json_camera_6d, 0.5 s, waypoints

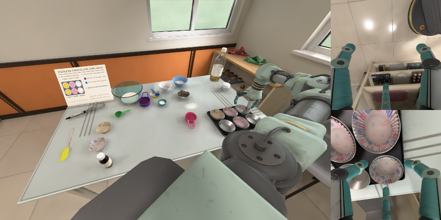R 513 -19 732, 0 71 71, 45 -63 63, 92, tips 0 -54 147, 47 27 147, -46 27 147. L -506 603 -30, 0 71 70, 77 -45 45, 142, tips 0 82 147, 71 -41 147, -71 -41 147. Base. Head -40 45. Camera 548, 0 -71 -70
{"right": {"position": [0.513, -0.019, 0.732], "rotation": [-0.894, -0.315, 0.318, 0.447, -0.633, 0.632], "gripper": 0.092, "thumb": [0.000, -0.054, 0.147], "index": [0.047, 0.027, 0.147], "middle": [-0.046, 0.027, 0.147]}, "left": {"position": [-0.506, 0.603, -0.030], "rotation": [-0.638, -0.543, 0.546, 0.770, -0.447, 0.454], "gripper": 0.142, "thumb": [0.000, 0.082, 0.147], "index": [0.071, -0.041, 0.147], "middle": [-0.071, -0.041, 0.147]}, "base": [0.000, 0.000, 0.000], "head": [-0.698, 0.781]}

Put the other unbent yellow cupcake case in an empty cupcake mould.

{"right": {"position": [0.458, -0.040, 0.698], "rotation": [-0.931, -0.259, 0.259, 0.366, -0.658, 0.658], "gripper": 0.092, "thumb": [0.000, -0.054, 0.147], "index": [0.047, 0.027, 0.147], "middle": [-0.046, 0.027, 0.147]}, "left": {"position": [-0.506, 0.603, -0.030], "rotation": [-0.638, -0.544, 0.546, 0.770, -0.447, 0.455], "gripper": 0.142, "thumb": [0.000, 0.082, 0.147], "index": [0.071, -0.041, 0.147], "middle": [-0.071, -0.041, 0.147]}, "base": [0.000, 0.000, 0.000], "head": [-0.697, 0.780]}
